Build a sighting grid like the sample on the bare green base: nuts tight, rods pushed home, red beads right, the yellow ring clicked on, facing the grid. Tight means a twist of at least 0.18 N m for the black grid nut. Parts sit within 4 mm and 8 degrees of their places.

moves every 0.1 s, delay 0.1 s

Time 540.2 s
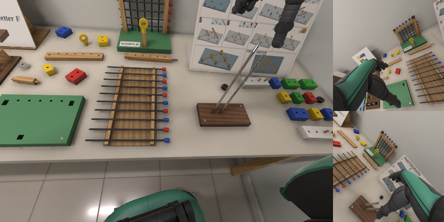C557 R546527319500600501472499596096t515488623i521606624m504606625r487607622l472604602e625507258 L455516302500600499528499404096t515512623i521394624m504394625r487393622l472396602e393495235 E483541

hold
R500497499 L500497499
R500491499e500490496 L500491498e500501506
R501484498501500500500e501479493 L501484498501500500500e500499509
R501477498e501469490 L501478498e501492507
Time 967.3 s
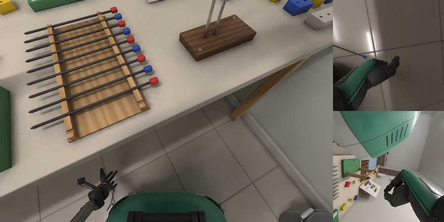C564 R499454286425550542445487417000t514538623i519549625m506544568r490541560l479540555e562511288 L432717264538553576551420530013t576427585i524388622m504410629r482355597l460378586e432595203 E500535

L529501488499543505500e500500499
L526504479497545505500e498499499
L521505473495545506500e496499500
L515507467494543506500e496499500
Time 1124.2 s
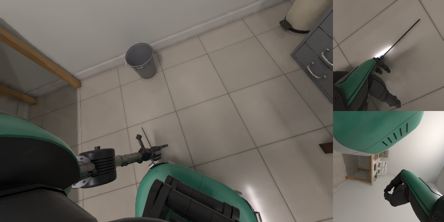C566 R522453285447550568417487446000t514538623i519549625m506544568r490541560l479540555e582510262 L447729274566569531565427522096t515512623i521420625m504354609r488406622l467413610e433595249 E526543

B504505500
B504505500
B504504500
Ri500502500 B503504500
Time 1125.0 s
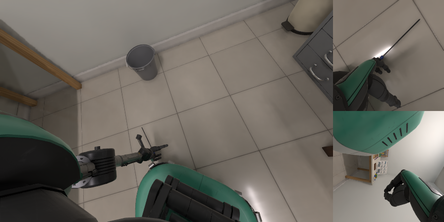C566 R522453285447550568417487446000t514538623i518549625m506544568r490541560l479540555e582510262 L447729274566568531565427522096t515512623i521420625m504354609r488406622l467413610e433595249 E526543

Ri500502500 B501501500
Ri500502500
Ri500502500 B503504500
Ri500502500 B509512500
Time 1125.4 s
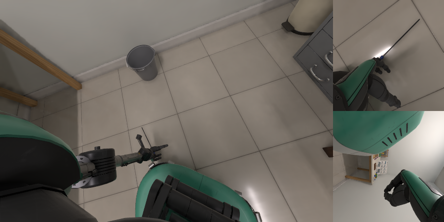C566 R522453285447550568417487446000t514538623i518549625m506544568r490541560l479540555e582510262 L447729274566568531565427522096t515512623i521420625m504354609r488406622l467413610e433595249 E526543

Ri500502500 B518523500
Ri500502500 B527533500
Ri500502500 B532539500
Ri500502500 B533541499
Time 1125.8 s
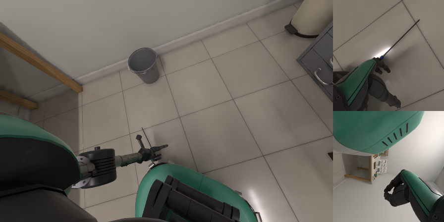C566 R523453285447550568417487446000t514538623i518549625m506544568r490541560l479540555e582511262 L447729274566569531565427522096t515512623i521420625m504354609r488406622l467413610e433595250 E526543

Ri500502500 B531538499
Ri500502500 B526532500
Ri500502500 B518523500
Ri500502500 B509511500
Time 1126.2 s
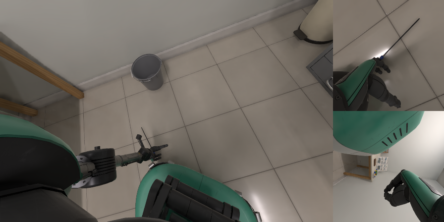C566 R522453285447551568417487446000t514538623i518549625m506544568r490541560l479540555e582510262 L447729273566568530565427522096t515512623i521420625m504354609r488406622l467413610e434595249 E526543

Lm507498498
Lm513492494
Lm513490491
Lm505497497
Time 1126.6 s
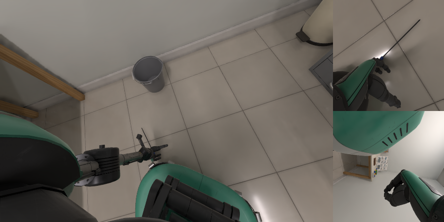C566 R523453285447550568417486446000t514538623i518549625m506544568r490541560l479540555e582511262 L446730274565570530566429523096t515512623i521420625m505355609r488406622l467413610e436596250 E526543

Lm498501501
Lm495504504
hold
hold
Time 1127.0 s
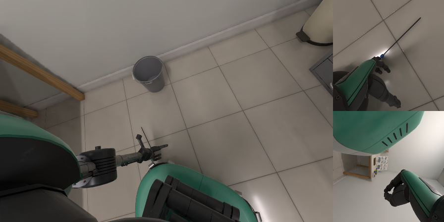C566 R522453285447550568417487446000t514538623i518549625m506544568r490541560l479540555e582510262 L447729274566569531565428522096t515512623i521420625m507353608r488406622l467413610e434595249 E526543

L500500500
hold
hold
hold
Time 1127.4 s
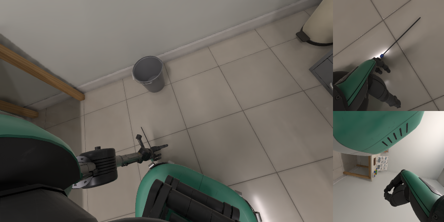C566 R522453285447550568417487446000t514538623i518549625m506544568r490541560l479540555e582510262 L447729274566568531565427522096t515512623i521420625m504354610r488406622l467413610e434595249 E526543

hold
L498499499
L496499498
hold
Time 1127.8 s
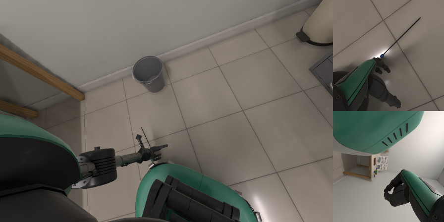C566 R522453285447550568417487446000t514538623i518549625m506544568r490541560l479540555e582510262 L446729273566569530565427522096t515512623i521420625m504354610r488406622l467413610e434595249 E526543

hold
L500500500
hold
hold
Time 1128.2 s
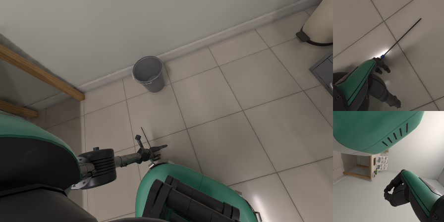C566 R522453285447550568417487446000t514538623i518549625m506544568r490541560l479540555e582510262 L445729273566569531565427522096t515512623i521420625m504354610r488406622l467413610e433595249 E526543

hold
B500501500
B501502500
B503503500
B504504500
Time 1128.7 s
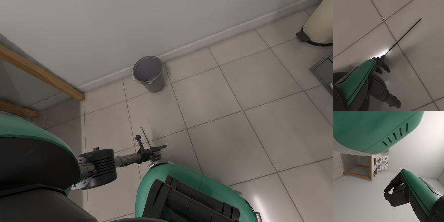C566 R522453285447550568417487446000t514538623i518549625m506544568r490541560l479540555e582510262 L446729273566568531565427522096t515512623i521420625m504354610r488406622l467413610e433595249 E526543

B504505500
B505506500
B506507500
B506507500
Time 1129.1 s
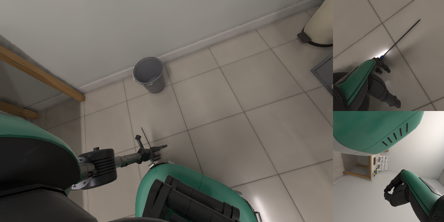C566 R522453285447550568417487446000t514538623i518549625m506544568r490541560l479540555e582510262 L446729273566568531565427522096t515512623i521420625m504354610r488406622l467413610e434595248 E526543

B506508500
B507508500
B507508500
B507508500
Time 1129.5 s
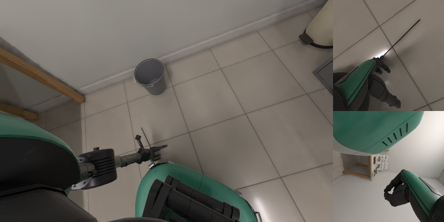C566 R522453285447550568417487446000t514538623i518549625m506544568r490541560l479540555e582510262 L446729273566568531565427522096t515512623i521420625m504354610r488406622l467413610e434595248 E526543

B507508500
B507508500
B506507500
B505506500
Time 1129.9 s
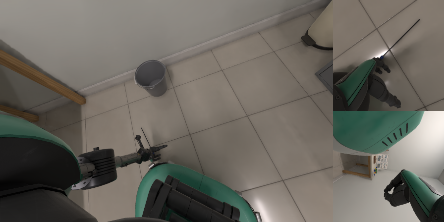C566 R522453285447550568417487446000t514538623i518549625m506544568r490541560l479540555e582510261 L446729273566569531565427522096t515512623i521420625m504354610r488406622l467413610e434595248 E526543

B505505500
B504505500
B503504500
hold
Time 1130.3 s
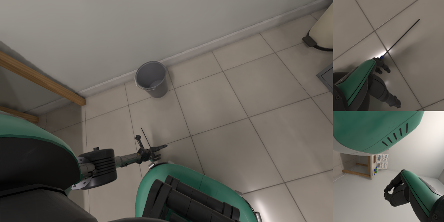C566 R522453285447550568417487446000t514538623i518549625m506544568r490541560l479540555e582510262 L445729273566569530565427522096t515512623i521420625m504354610r488406622l467413610e433595248 E526543

B501501500
B504505500
B510512500
B513516500
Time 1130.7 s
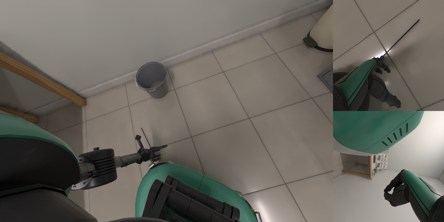C566 R523453285447550568417487446000t514538623i518549625m506544568r490541560l479540555e582511262 L445729274566569531565427521096t515512623i521420625m504354610r488406622l467413610e433596249 E526543

B510512500
hold
Ri500502500 Lm504497497
Lm508492494 B500500499
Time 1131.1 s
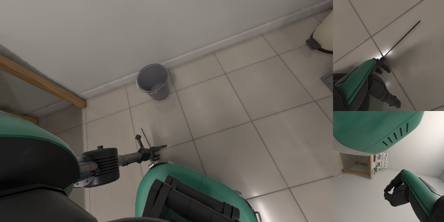C566 R522454285447550568417487446000t514538623i518549625m506544568r490541560l479540555e582510262 L445730273565570530567429523096t515512623i521420625m501358612r488406622l467413610e435596250 E526543

Lm508493494
Lm501499499 B502502500
Lm497504503 B502503501
Lm493503502 B503503500
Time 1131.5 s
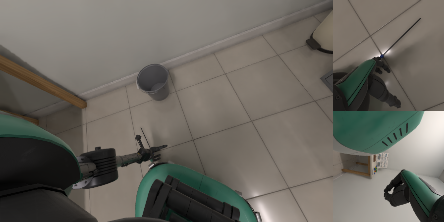C566 R522453285447550568417487446000t514538623i519549625m506544568r490541560l479540555e582510262 L445729273566569530566428522096t515512623i521419625m507352607r488406622l467413610e434596249 E526543

Lm497503502 B503504500
Lm499501501 B504504500
B504505500
Lm501499500 B504505500
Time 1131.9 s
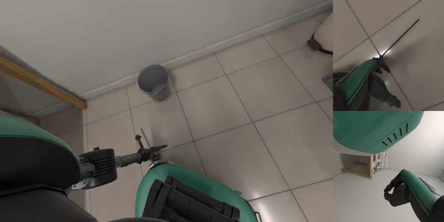C566 R522453285447550568417487446000t514538623i519549625m506544568r490541560l479540555e582510262 L446729273566569531565427522096t515512623i521420625m503355610r488406622l467413610e434595249 E526543

B504505500
B505505500
B505506500
B506507500
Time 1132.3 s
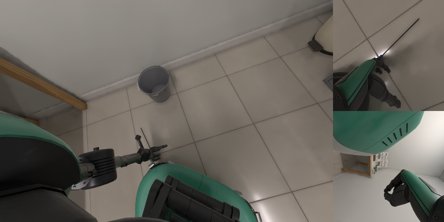C566 R522453285447550568417487446000t514538623i519549625m506544568r490541560l479540555e582510262 L446729273566568531565427522096t515512623i521420625m504354610r488406622l467413610e433595248 E526543

B506507500
B506507500
B506507500
B506508500
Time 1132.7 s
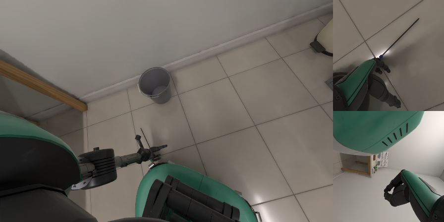C566 R522453285447550568417487446000t514538623i519549625m506544568r490541560l479540555e582510262 L445729273566569531565427522096t515512623i521419625m504354610r488406622l467413610e434595248 E526543

B507508500
B507508500
B507508500
B507509500
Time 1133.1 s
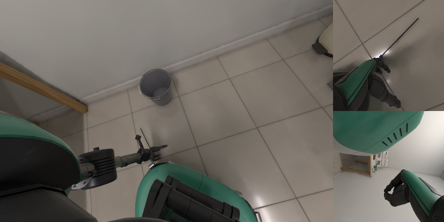C566 R522453285447550568417487446000t514538623i519549625m506544568r490541560l479540555e582510261 L446729273566569531565427522096t515512623i521419625m504354610r488406622l467413610e434595248 E526543

B507509500
B508509500
B508509500
B508509500
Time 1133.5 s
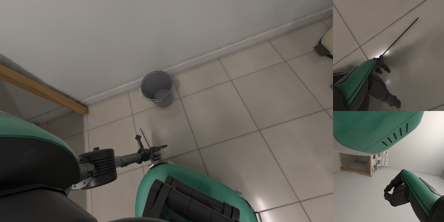C566 R522453285447550568417487446000t514538623i519549625m506544568r490541560l479540555e582510261 L446729273566568531565427522096t515512623i521419625m504354610r488406622l467413610e434595248 E526543

B507509500
B507509500
B507509499
B508509500
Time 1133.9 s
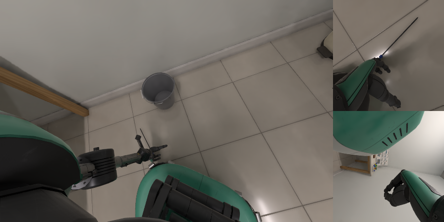C566 R522453285447550568417487446000t514538623i519549625m506544568r490541560l479540555e582510262 L446729273566568531565427522096t515512623i521420625m504354610r488406622l467413610e434595248 E526543

B508508500
B507508500
B507508500
B507509500
